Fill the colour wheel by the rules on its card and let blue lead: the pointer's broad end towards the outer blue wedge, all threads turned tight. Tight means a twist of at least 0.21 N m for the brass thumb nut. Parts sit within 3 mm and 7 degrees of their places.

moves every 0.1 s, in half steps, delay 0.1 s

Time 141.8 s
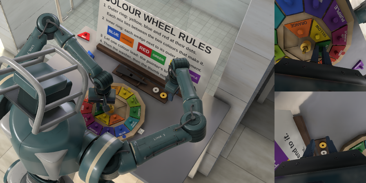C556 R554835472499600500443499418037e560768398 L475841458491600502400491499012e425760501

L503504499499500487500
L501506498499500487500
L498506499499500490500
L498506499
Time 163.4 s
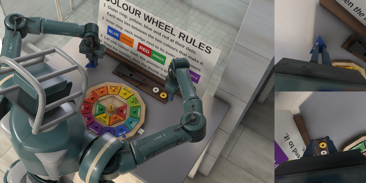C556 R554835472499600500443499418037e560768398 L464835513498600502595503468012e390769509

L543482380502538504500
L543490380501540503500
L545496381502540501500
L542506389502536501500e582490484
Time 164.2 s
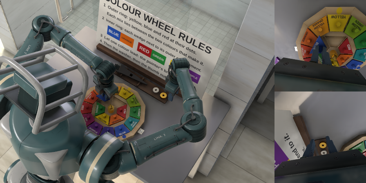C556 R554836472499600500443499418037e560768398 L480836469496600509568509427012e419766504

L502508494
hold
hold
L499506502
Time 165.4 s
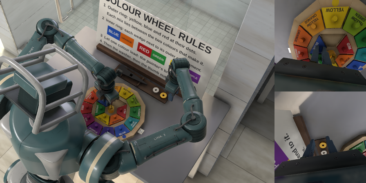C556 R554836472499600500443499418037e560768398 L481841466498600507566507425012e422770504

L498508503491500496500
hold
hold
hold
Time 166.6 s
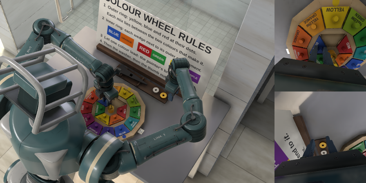C556 R554835472499600500443499418037e560768398 L481841467501600501566501425023e418771505

L499494502
L493476503500498500500
L475462505499496502500
L438464510497490505500
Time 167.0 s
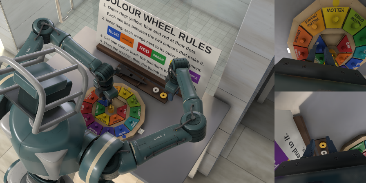C556 R554835472499600500443499418037e560768398 L480839467500600501566501425027e417770505

L405476517493484507500
L385486518490480508500
L377492520489478510500
L376498517491478511500e371502496
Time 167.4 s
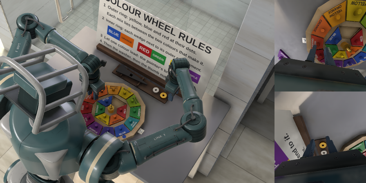C556 R554835472499600500443499418037e560768398 L463834470497600496574500432027e399768508

L375502519491478511500e365502483
L375504519489478510500e356508468
L378508518489478510500e360516454
L386512516490480508500e375520442
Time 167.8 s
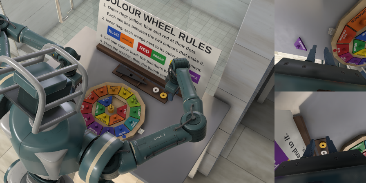C556 R554836472499600500443499418037e560768398 L436834474492599488584500445027e370769505

L402516515491484506500
L429522510492488504500
L455520506495492504500
L481512504
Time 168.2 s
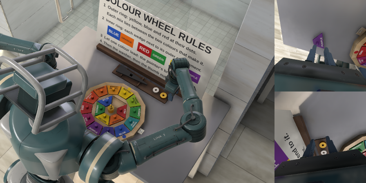C556 R554835472499600500443499418037e560768398 L416837477490597480590500456027e347773493

hold
hold
L499520497
L499538494
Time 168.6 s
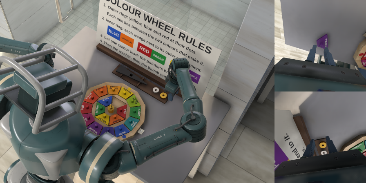C556 R554835472499600500443499418037e560768398 L413838477489597479591501457027e345774491

L499536494
L499522497
hold
hold
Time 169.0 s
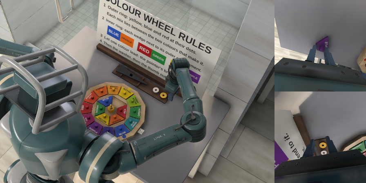C556 R554835472499600500443499418037e560768398 L413845476489597479591501457027e345776492

L500502500500500500481
hold
hold
hold
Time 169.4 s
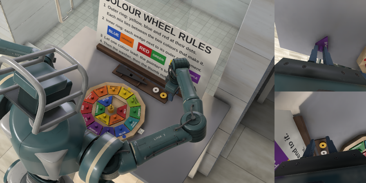C556 R554835472499600500443499418037e560768398 L413845476490597479590500457014e345776492

hold
hold
L516488498500492500500
L538474496500484500500
L568464492501476498500
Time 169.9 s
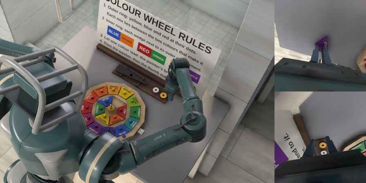C556 R554835472499600500443499418037e560768398 L414844476490597479591500460012e346776492

Re500500500 L591462488499466497500e575478547
L608464485501458496500e588476548
L616466483501456496500e596478544
L619470483502454494500e601482535
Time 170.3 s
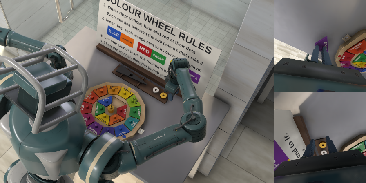C556 R554835472499600500443499418037e560768398 L432836474497597478598499482012e361772502

L622472485502454494500e604480528
L622476485502454494500
L622482485502452494500
L624490486503452495500
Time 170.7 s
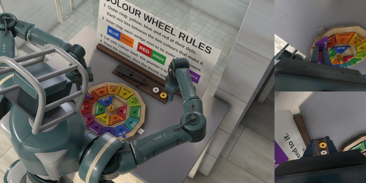C556 R554835472499600500443499418037e560768398 L458830470507598480599496515012e384767508

L621500486502454497500
L612514490502456497500e604496487
L596528492503462495500
L564540494503474495500
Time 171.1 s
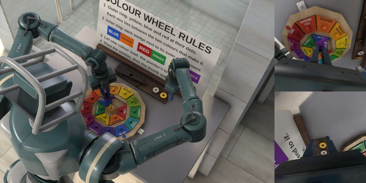C556 R554835472499600500443499418037e560768398 L484830467515598485588494548012e408766507

L533544498501486498500
L511528502
hold
L499502502
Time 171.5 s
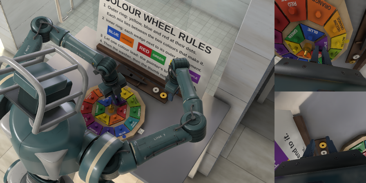C556 R554836472499600500443499418037e560768398 L493837466518598488581492558012e417769505

hold
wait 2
L500506500
L500512500501500498500
L501514498
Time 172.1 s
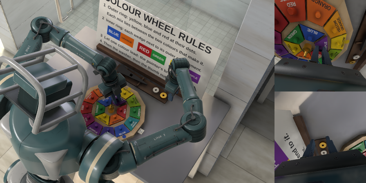C556 R554835472499600500443499418037e560768398 L493838466518598488581492558012e417770505

L499510497
L496504495
L494502491
L496504495493500503500
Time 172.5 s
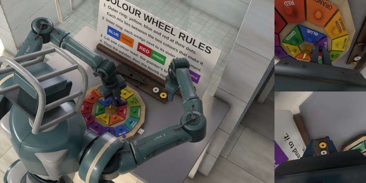C556 R554835472499600500443499418037e560768398 L493840465519598489581491558012e417771505

L497504498488500507500
L497506501489500510500
L499508502493500507500
L499508502495500504500
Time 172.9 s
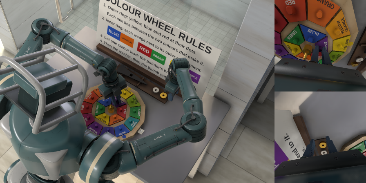C556 R554835472499600500443499418037e560768398 L493840465516597483581496558012e417772505

hold
hold
L500500500500500500500
hold
hold
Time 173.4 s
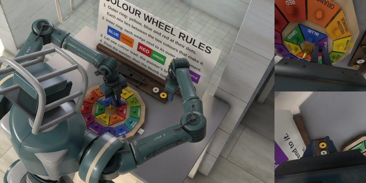C556 R554836472499600500443499418037e560768398 L493841465515597481581499559012e417773505

hold
L500500500500500500515
hold
hold
hold
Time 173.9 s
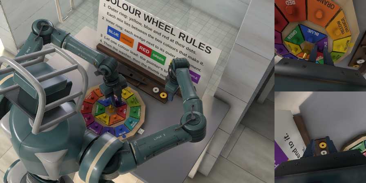C556 R554835472499600500443499418037e560768398 L493841465515597481581499559025e417773505

hold
L502486504502498501500
L502468511502498504500
L516462542506490506500
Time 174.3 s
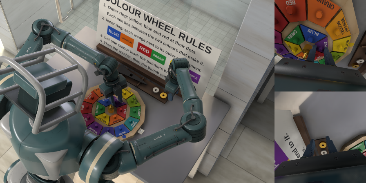C556 R554835472499600500443499418037e560768398 L493840465515597482581499559027e417772505

L532470579511482509517
L543482605514476512500
L548492616515472514500
L545502613515472514500
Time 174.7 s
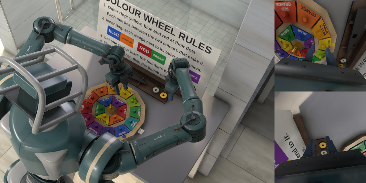C556 R554835472499600500443499418037e560768398 L499833480510599489573500568041e421768504

L542512604513476513500
L531524580510482511500
L519532551507488507500
L510524525505494503500
